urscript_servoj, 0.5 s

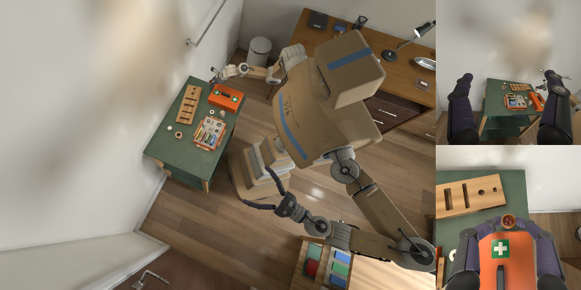R joints -12 20 25 105 -20 -67 137, 354 -550 917, 44 -39 -81, -65 -76 1, 21, tips 0 -19 146, 0 18 146. L joints 54 109 -63 142 10 13 -159, 358 257 1345, 65 -75 -7, -68 -63 37, 126, tips 0 75 146, 0 -74 147. Torso joints 647. Base. Camera 550 333 2075, -11 -34 -94, -97 22 4
servoj([-0.2045, 0.3517, 0.4281, 1.8339, -0.3512, -1.1636, 2.3902]) # right
rq_move(213) # right
set_thumb([0.000, -0.019, 0.146]) # right
set_index([0.000, 0.018, 0.146]) # right
servoj([0.9338, 1.8994, -1.0936, 2.4738, 0.1684, 0.2307, -2.7672]) # left
rq_move(0) # left
set_thumb([0.000, 0.075, 0.146]) # left
set_index([0.000, -0.074, 0.147]) # left
set_torso([0.647])
set_base([0.000, 0.000, 0.0000])

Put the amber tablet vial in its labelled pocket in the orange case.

servoj([-0.2554, 0.4821, -0.0878, 2.0012, 0.0321, -1.2199, 2.3681]) # right
rq_move(242) # right
set_thumb([0.000, -0.011, 0.143]) # right
set_index([0.000, 0.006, 0.142]) # right
servoj([0.9332, 1.8981, -1.0934, 2.4726, 0.1681, 0.2307, -2.7676]) # left
set_base([0.000, 0.000, 0.0005])
